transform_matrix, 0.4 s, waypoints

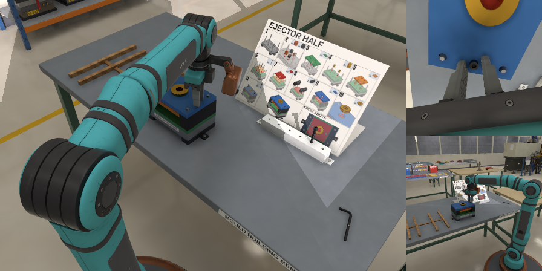R 449 326 141, 0 0 -100, 75 66 0, 22. Base. Camera 25 -404 793, 38 62 -69, 86 -51 1
matrix: -0.658 0.753 -0.004 0.449 0.753 0.658 0.000 0.326 0.002 -0.003 -1.000 0.141; gripper: 0.022
base: 0.000 0.000 0.000

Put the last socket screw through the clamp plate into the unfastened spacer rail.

matrix: -0.797 0.604 -0.004 0.472 0.604 0.797 -0.002 0.305 0.002 -0.004 -1.000 0.158; gripper: 0.026
